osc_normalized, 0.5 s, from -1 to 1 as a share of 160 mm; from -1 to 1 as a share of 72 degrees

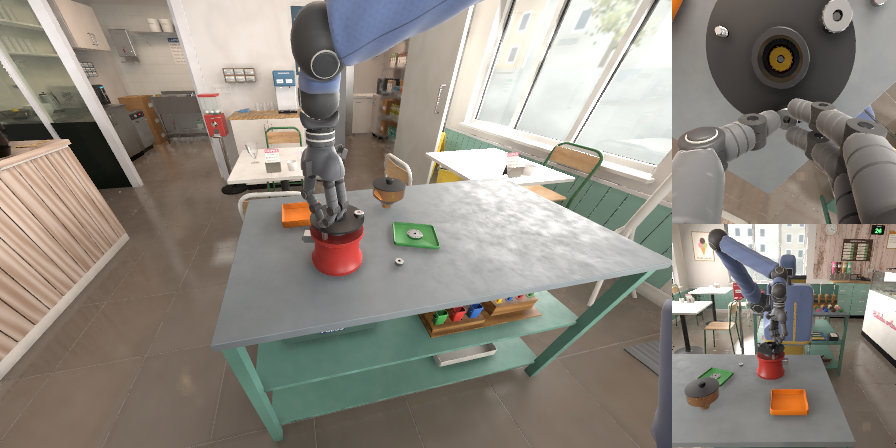R 622 -41 1030, 0 0 -100, -76 -65 0, 5, tips 0 -15 176, 15 13 178, -15 13 178. Camera 142 -15 1336, 82 -10 -57, -12 -99 0

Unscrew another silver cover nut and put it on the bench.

[-0.016, 0.007, 0.001, 0.000, -0.002, 0.744, 1.00, 0.000, 0.000, 0.000, 0.000, 0.000, 0.000, 0.000, 0.000, 0.000]
